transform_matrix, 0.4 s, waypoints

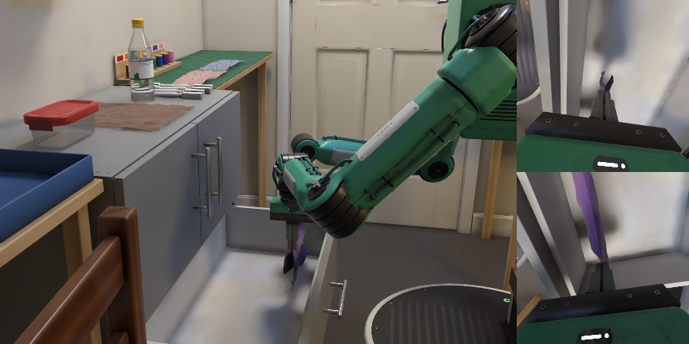R 486 -226 461, 0 0 -100, 100 1 0, 2. L 484 -31 466, -1 0 -100, 100 0 -1, 2. Base. Camera 258 1330 1127, 21 -92 -32, -97 -23 0
right matrix: -0.005 1.000 0.000 0.486 1.000 0.005 -0.005 -0.226 -0.005 0.000 -1.000 0.461; gripper: 0.002
left matrix: -0.003 1.000 -0.010 0.484 1.000 0.003 0.004 -0.031 0.004 -0.010 -1.000 0.466; gripper: 0.002
base: 0.000 0.000 0.000

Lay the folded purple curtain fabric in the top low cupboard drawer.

right matrix: 0.003 1.000 -0.004 0.574 1.000 -0.003 -0.004 -0.228 -0.004 -0.004 -1.000 0.369; gripper: 0.000
left matrix: -0.003 1.000 -0.001 0.571 1.000 0.003 -0.002 -0.030 -0.002 -0.001 -1.000 0.371; gripper: 0.000
